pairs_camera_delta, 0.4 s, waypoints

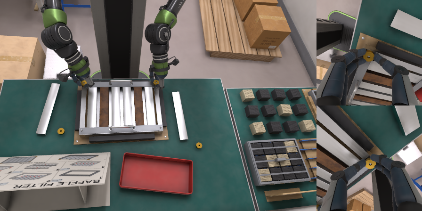R -314 -93 929, -15 44 88, -83 -55 14, 12, tips 0 -15 144, 12 11 145, -12 17 146. L -10 -104 982, -15 44 89, 35 86 -37, 15, tips 0 18 145, 12 -15 146, -12 -13 146. Base. Camera 877, 14 -45 -88

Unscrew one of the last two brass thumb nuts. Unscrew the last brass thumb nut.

R: position x=+2 y=-3 z=+1 rotation rx=+7.9 ry=-24.5 rz=-49.9 grip=-12 thumb thumb_x=+0 thumb_y=+23 thumb_z=-12 index index_x=+0 index_y=-15 index_z=-7 middle middle_x=+0 middle_y=-22 middle_z=-9 | L: position x=+2 y=+0 z=+0 rotation rx=+7.8 ry=-24.7 rz=-49.4 grip=-15 thumb thumb_x=+0 thumb_y=-19 thumb_z=-9 index index_x=+0 index_y=+17 index_z=-7 middle middle_x=+0 middle_y=+14 middle_z=-6 | base forward=+0 left=+0 turn_left=+0.0
